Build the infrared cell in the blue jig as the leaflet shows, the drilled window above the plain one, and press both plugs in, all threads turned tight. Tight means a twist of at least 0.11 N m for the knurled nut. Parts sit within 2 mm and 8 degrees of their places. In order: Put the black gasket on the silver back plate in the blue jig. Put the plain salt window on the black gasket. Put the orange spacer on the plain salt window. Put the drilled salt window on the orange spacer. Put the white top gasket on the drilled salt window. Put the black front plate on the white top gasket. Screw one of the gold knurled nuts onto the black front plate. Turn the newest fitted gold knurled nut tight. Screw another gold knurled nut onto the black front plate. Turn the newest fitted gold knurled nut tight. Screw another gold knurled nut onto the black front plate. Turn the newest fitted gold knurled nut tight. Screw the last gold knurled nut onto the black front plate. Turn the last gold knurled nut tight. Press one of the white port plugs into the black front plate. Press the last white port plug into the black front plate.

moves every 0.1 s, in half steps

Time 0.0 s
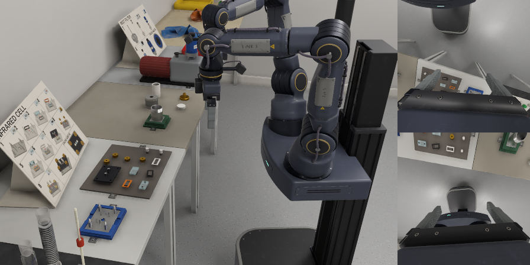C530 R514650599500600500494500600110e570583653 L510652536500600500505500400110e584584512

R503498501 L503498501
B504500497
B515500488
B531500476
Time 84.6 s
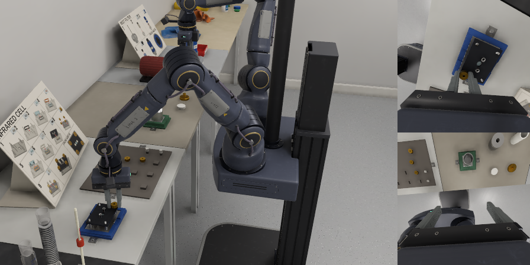C530 R490650650500600500519500598110e565585673 L437717511500600501400500501019e492602509

L502500496498624501500
L502500496498624501500
L500500496500626500500
L502500499500616500500
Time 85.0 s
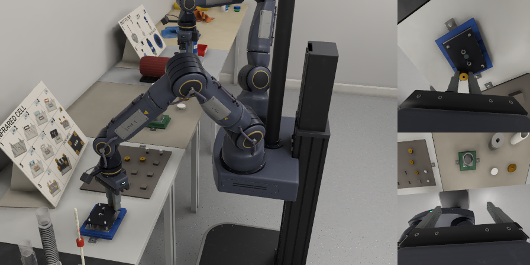C530 R490650650500600500519500598110e565585673 L437717510500600500435500576020e494604504

L503500501500576500500
L503500501500534500500
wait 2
L503500501500500500510
L503500501500500500509
hold
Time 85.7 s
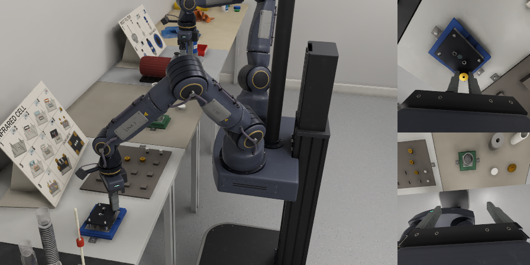C530 R490650650500600500519500598110e565585673 L437717510500600500455500589019e495605502

hold
hold
hold
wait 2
L500482500
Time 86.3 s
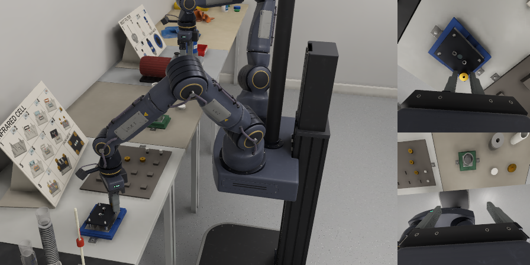C530 R490650650500600500519500598110e565585673 L438717510500600500455500589028e494605502

L500468504500492500504
L501464525498460501500
L503470550500422500500
L499482567500398500500
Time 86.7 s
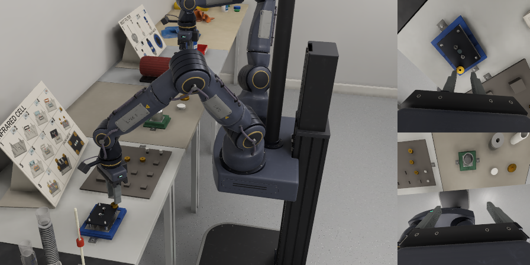C530 R490650650500600500519500598110e565585673 L437711515500600500433500574032e496601506

L499496571500388500500
L500504573500386500500
L502504572500384500500
L500502573500384500500
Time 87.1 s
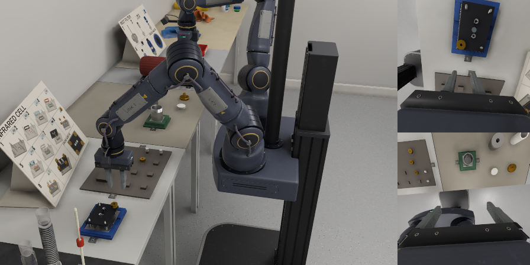C530 R490650650500600500519500598110e565585673 L437711530500600500400500505032e492599515

L499502571500384500500
L499502571500384500500
L502504572500382500500e484492569
L501502570500384500500
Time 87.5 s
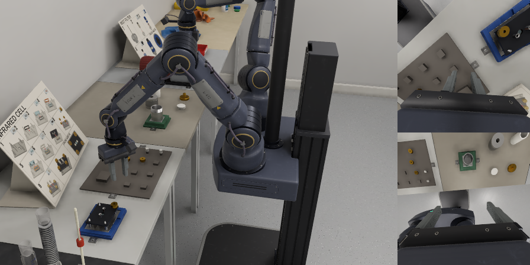C530 R490650650500600500519500598110e565585673 L437712544500600500428500431032e489597527

L500502573500384500500
L499502571501384502500
L499504571501384502500
L499504571500384500500
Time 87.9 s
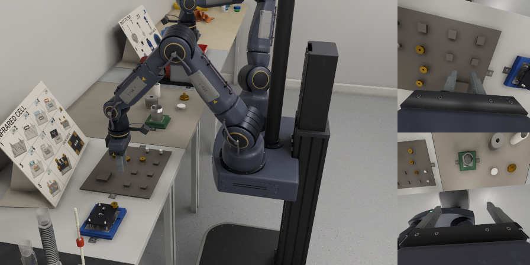C530 R490650650500600500519500598110e565585673 L436713559500600500502500400032e487596542

L499502571500386500500
L501502570500386500500
L500502568501386502500
L500504568501388502500
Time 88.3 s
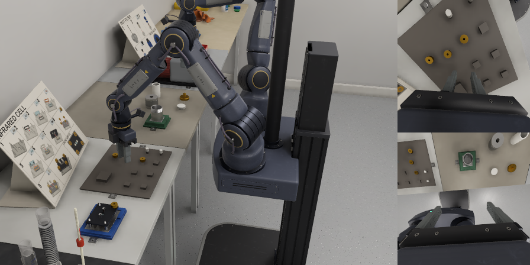C530 R490650650500600500519500598110e565585673 L436714573500600500574500432032e487598559

L500504566501392502500
L501508558502406499500
L501514544502426499500
L501520528500452500500
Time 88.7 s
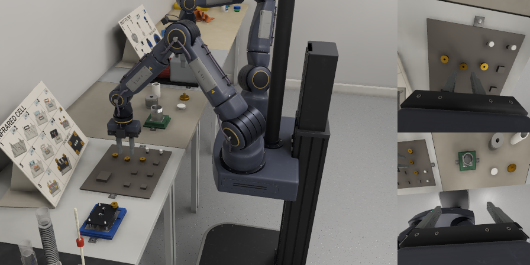C530 R490650650500600500519500598110e565585673 L436716585500600500600500492032e489601573

L501520513501476502500
L501512502
hold
hold
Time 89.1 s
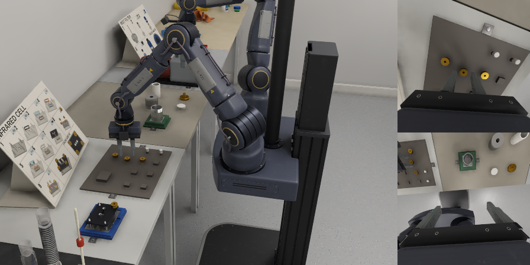C530 R490650650500600500519500598110e565585673 L436719587500600500600500503032e489603576

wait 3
L501500497
hold
L501498497
hold
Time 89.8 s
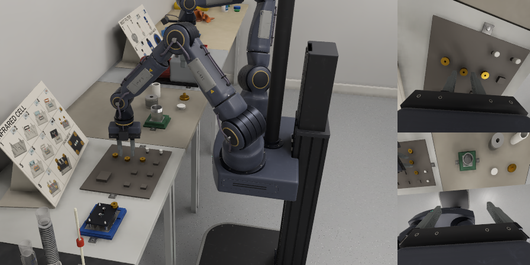C530 R490650650500600500519500598110e565585673 L436719587500600500600500502032e488603576

hold
L502508499
L502516499
L502524499
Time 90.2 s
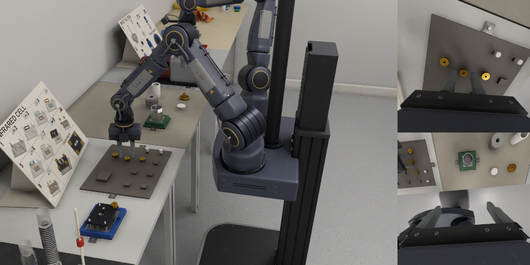C530 R490650650500600500519500598110e565585673 L436721587500600500600500502032e488604576

L502524499
L502520499
L502512499
L500506500
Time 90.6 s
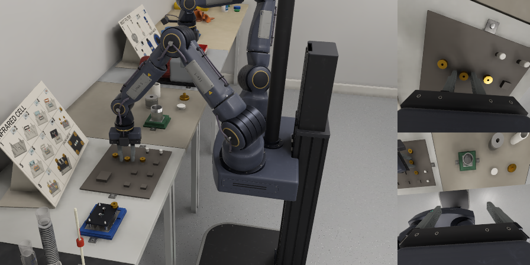C530 R490650650500600500519500598110e565585673 L436725587500600500600500502032e486606577

hold
hold
L502498499500500500480
hold
hold
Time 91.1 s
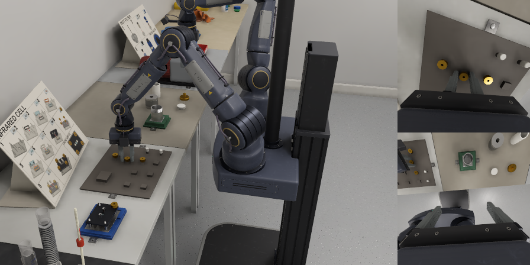C530 R490650650500600500519500598110e565585673 L436725587500600500600500502020e485606577

hold
hold
hold
hold
L501498497500500500490
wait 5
L502484499
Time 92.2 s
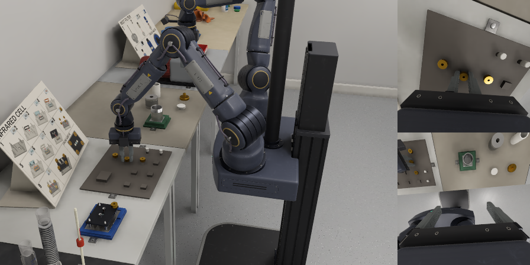C530 R490650650500600500519500598110e565585673 L435725587500600500600500502019e485606577

L502468496500498500500
L498450478500486500500
L494444452500470500500
L489456422500450500500
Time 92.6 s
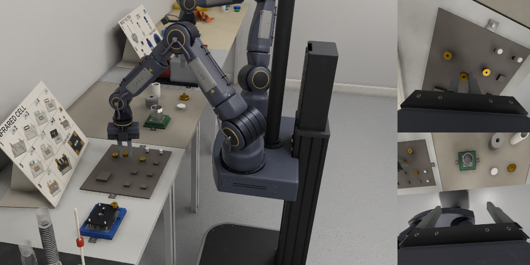C530 R490650650500600500519500598110e565585673 L435716582500600500599500512019e489601574

L487476400500434500500
L486490389499428498500
L484492387500428500500
L483492388500428500500
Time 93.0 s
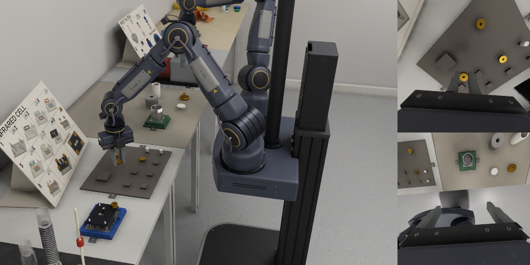C530 R490650650500600500519500598110e565585673 L432713561500600500582500557019e488600568

L484494387500426500500
L484494390498426501500
L484494387498426501500
L484492387500426500500
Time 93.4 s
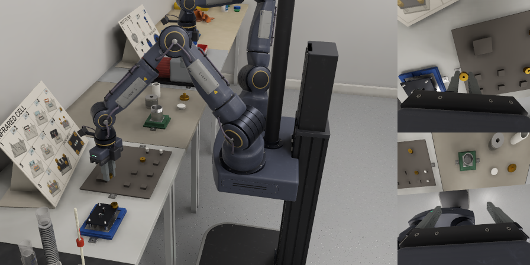C530 R490650650500600500519500598110e565585673 L428712538500600500542500591019e483602562

L484492387500426500500
L484492390500428500500
L486494389498430501500
L487494391498430501500
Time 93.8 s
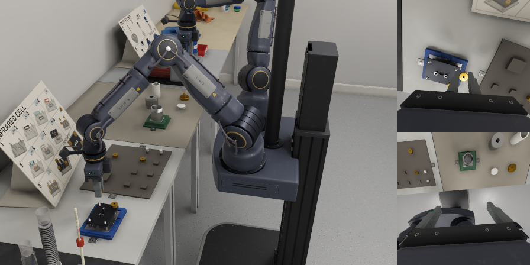C530 R490650650500600500519500598110e565585673 L424710515500600500491500600019e476607555

L485496396500432500500
L487502414500442500500
L491510433500456500500
L496514460498474501500
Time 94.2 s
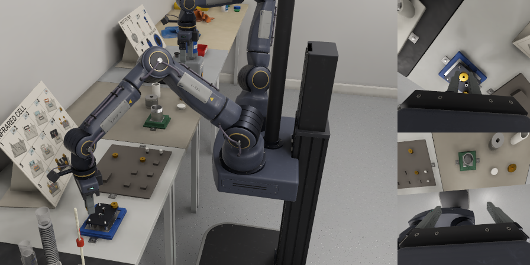C530 R490650650500600500519500598110e565585673 L422711497500600500451500587019e469615547

L499516484
L501510497498498501500
L503504501
hold
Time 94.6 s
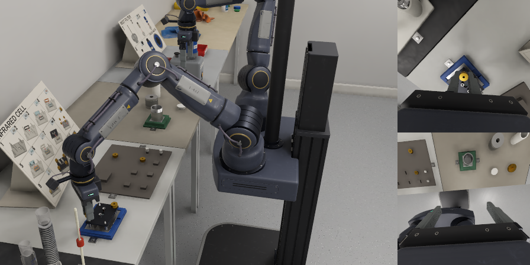C530 R490650650500600500519500598110e565585673 L421714495500600500447500585019e468617546

hold
hold
hold
L500504500
L502510499
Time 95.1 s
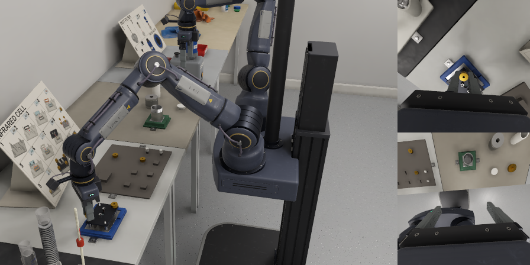C530 R490650650500600500519500598110e565585673 L421714495500600500447500585019e467617546

L502514499
L503512501
L501508502
hold
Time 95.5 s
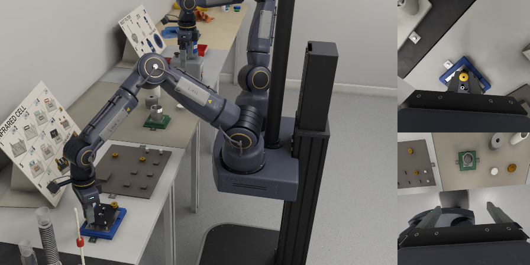C530 R490650650500600500519500598110e565585673 L421717495500600499447500585019e467618545

hold
L500500500502546499500
L502500499502592499500
L502500499501616502500
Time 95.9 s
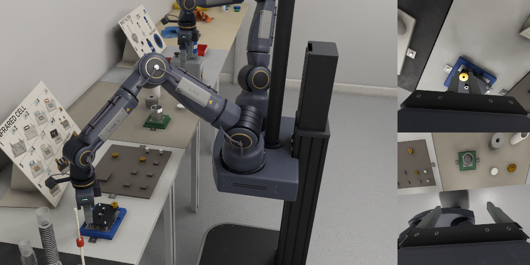C530 R490650650500600500519500598110e565585673 L421717495500600500485500599019e468617543

L502500499501618502500
L502500499500618500500
L502500499500618500500
L502500499500618500500
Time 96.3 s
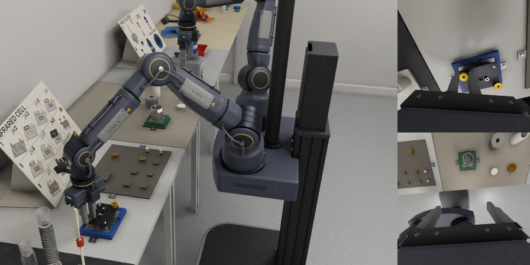C530 R490650650500600500519500598110e565585673 L421717495500600500563500578019e471613536

L502500499500618500500
L502500499500620500500
L502500499500618500500
L502500499500616500500
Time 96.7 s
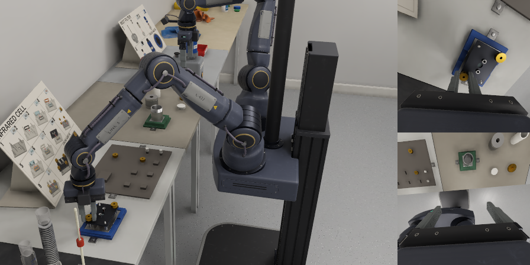C530 R490650650500600500519500598110e565585673 L421717495500600500600500505019e474611529

L502500499500618500500
L502500499500616500500
L502500499500618500500
L502500499500618500500
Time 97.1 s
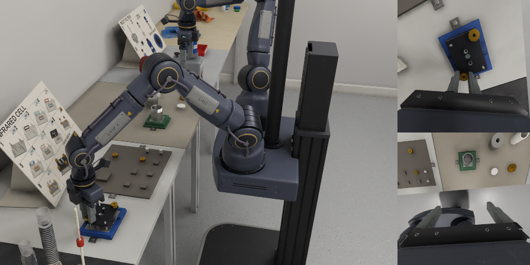C530 R490650650500600500519500598110e565585673 L421717495500600500571500430019e477610522

L502500499500618500500e509502473
L502500499500618500500
L502500499500618500500
L502500499500616500500
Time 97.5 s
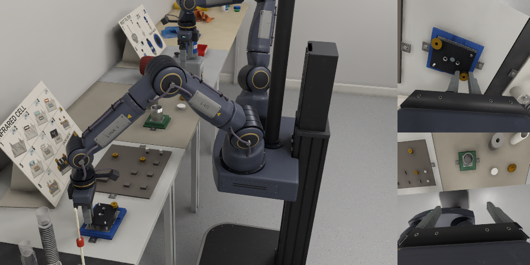C530 R490650650500600500519500598110e565585673 L421717495500600500495500400019e480610516

L502500499500616500500
L502500499500616500500
L502500499500620500500
L501500497500618500500
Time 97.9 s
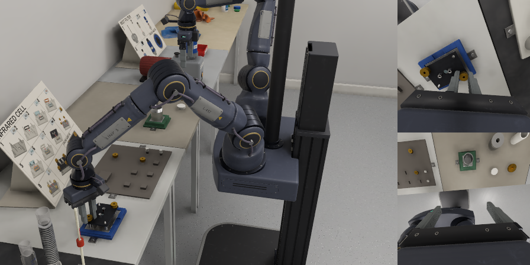C530 R490650650500600500519500598110e565585673 L421717495500600500424500435019e482611510

L501500497500618500500
L502500499500618500500
L502500499500616500500
L502500499500618500500
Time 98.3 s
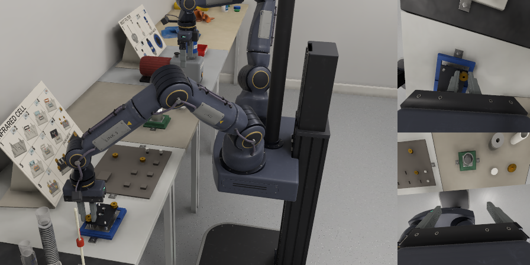C530 R490650650500600500519500598110e565585673 L421717495500600500401500513019e484612504

L502500499500618500500
L500500500500618500500
L500500500500618500500
L500500500501618502500
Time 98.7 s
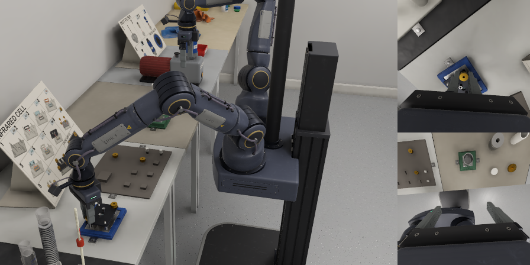C530 R490650650500600500519500598110e565585673 L421717495500600500443500582019e486615499

L500500500501610502510
L500500500501574502509
hold
hold
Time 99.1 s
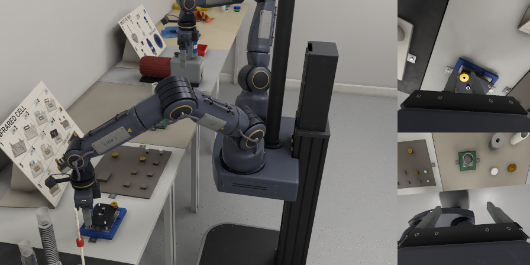C530 R490650650500600500519500598110e565585673 L421717494500600500482500598029e488616496

L501498502500492500500
L504498502500452500500
L504498502500410500500
L503498501500386500500
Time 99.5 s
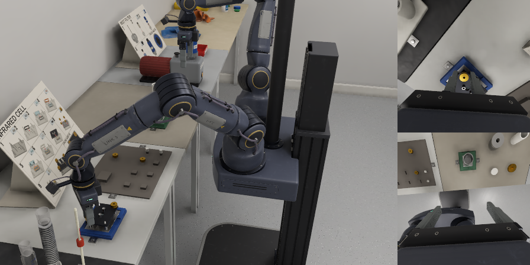C530 R490650650500600500519500598110e565585672 L421717494500600500445500583028e487615498

L501496502500384500500
L503496501500380500500
L503498501500382500500
L503498501500382500500
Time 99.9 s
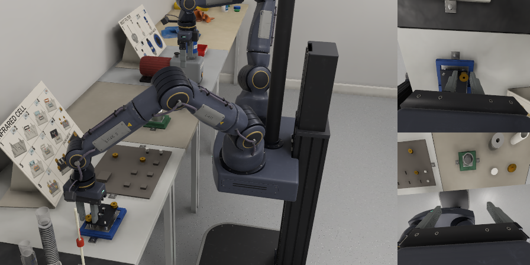C530 R490650650500600500519500598110e565585673 L421717494500600500401500514028e485613503

L501498502500382500500
L501498502500380500500
L501498502500380500500
L503498501500378500500
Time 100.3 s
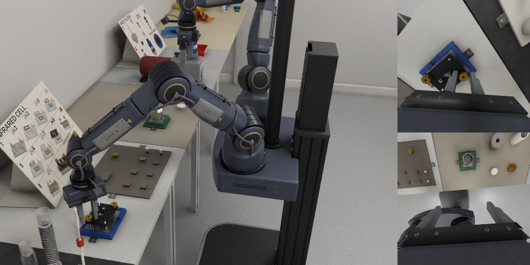C530 R490650650500600500519500598110e565585673 L421717494500600500424500435028e483611508

L503498501500380500500
L503498501500382500500
L503498501500382500500
L503498501500382500500
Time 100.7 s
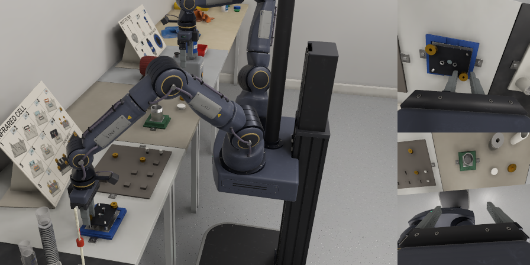C530 R490650650500600500519500598110e565585673 L421717494500600500497500400028e481610514

L501498502500382500500
L500498500500380500500
L502498499500382500500
L503498501500382500500
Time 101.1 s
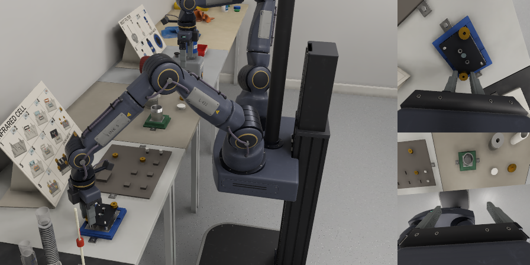C530 R490650650500600500519500598110e565585673 L421717494500600500573500432028e478610520

L503498501500380500500
L501498502500382500500e482506539
L501498502500382500500
L501498502501380502500
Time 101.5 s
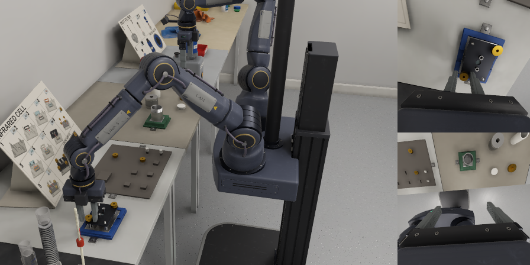C530 R490650650500600500519500598110e565585673 L421717495500600500600500508028e474611528

L503498501501380502500
L503498501500382500500
L503498501500380500500
L501498502500380500500
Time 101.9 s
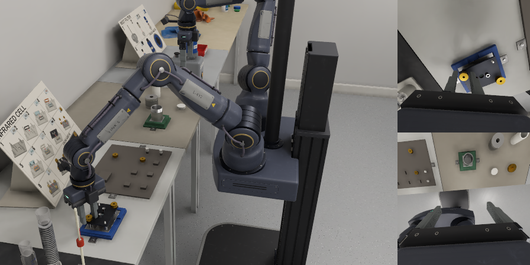C530 R490650650500600500519500598110e565585673 L421717495500600500560500580028e471612534

L503498501500382500500
L503498501500380500500
L503498501500380500500
L503500501500382500500
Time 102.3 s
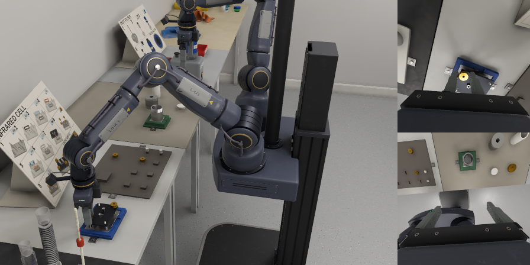C530 R490650650500600500519500598110e565585673 L421717495500600500481500598028e468616541

L501498502500390500484
L501498502500426500500
hold
hold
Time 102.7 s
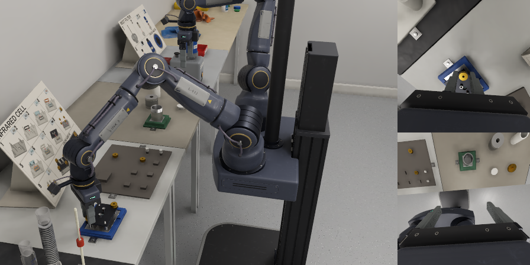C530 R490650650500600500519500598110e565585673 L421716495500600500441500581021e467618545

L502498499500500500500
hold
hold
hold
L502500499500548500490
